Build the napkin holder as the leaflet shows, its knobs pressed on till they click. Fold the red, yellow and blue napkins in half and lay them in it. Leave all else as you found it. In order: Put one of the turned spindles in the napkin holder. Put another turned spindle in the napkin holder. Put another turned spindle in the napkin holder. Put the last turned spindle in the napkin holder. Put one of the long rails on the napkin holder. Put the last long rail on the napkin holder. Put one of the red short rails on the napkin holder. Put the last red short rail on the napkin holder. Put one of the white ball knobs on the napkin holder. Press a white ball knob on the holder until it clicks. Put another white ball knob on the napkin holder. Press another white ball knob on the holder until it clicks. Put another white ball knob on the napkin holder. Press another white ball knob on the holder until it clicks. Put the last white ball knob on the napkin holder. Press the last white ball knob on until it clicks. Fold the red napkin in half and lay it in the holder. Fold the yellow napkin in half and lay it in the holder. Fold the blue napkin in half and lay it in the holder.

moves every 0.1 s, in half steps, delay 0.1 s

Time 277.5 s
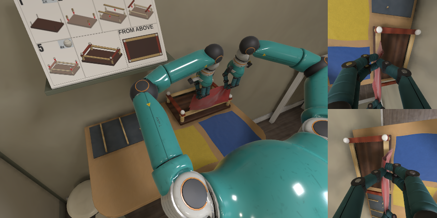C544 R576627427490597524539526412000t500500643i512511645m488510645e653591400 L538629412490597523462474589000t500495643i512483646m488485646e480585360

R495494514505500503500 L495494512505500503500
R492492517507500502500 L492492517507500502500
R491490521509500502500 L491490521507500502500
R488490526509500504500 L488490526509498504500
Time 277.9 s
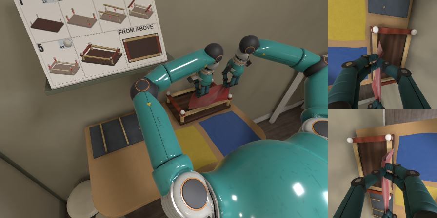C544 R575626430488596527538529412000t500500643i512511645m488510645e652591401 L537627414489596527462471588000t500495643i512483646m488485646e480585359

R485494531512500505500 L485492531512500505500
R484496535512500505500e496496501 L484494535512500505500
R484500540514500505500i500492497 L484498540514500507500
R484500541514500507500 L484502540514500507500
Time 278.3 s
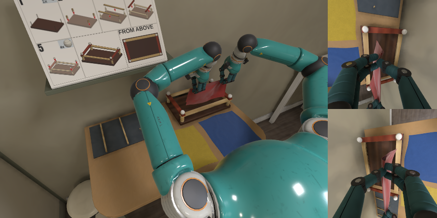C544 R572625437485593534537537415000t500500643i512511646m488510645e651591401 L534625421485593534463463585000t500495643i512483646m488485646e481584359

R484506540514500507500 L482504540514500507500
R484508540514500505500 L482506540514500505500
R484512540512500505500 L484510540512500505500
R484514540509500504500 L481514538509500504500
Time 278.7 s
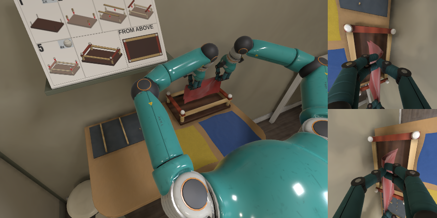C544 R568625446482588543535547419000t500500643i512511646m488510645e649593402 L530626430481588543465453581000t500495643i512483646m488485646e481585360

R485516537509500504500 L483516538509500504500
R484516535509500504500 L483514536509500504500
R487516530509500504500 L485514531507500504500
R490516525507500502500 L488516526507500502500
